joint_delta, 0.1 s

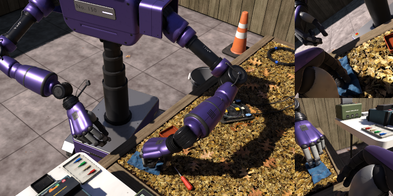R joints 70 16 -98 105 -146 36 -92, 525 248 654, -34 52 -79, 84 55 0, 26, tips 26 56 218, 42 108 219, 11 108 219, -17 70 116, -37 68 105. L joints 5 62 -10 101 97 -77 -82, 518 560 577, 0 0 -100, 0 100 0, 42, tips 25 -47 218, 42 -115 219, 11 -115 219, -17 -70 116, -37 -68 104. Torso joints 344. Camera 1665 1085 2066, -69 -35 -63, -45 89 0

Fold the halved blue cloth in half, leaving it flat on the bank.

R500500500500500500500499t500500500i500500500m500500500r500501499l500500500 L496499502497502503493502t500502499i500499500r499500500l500500500
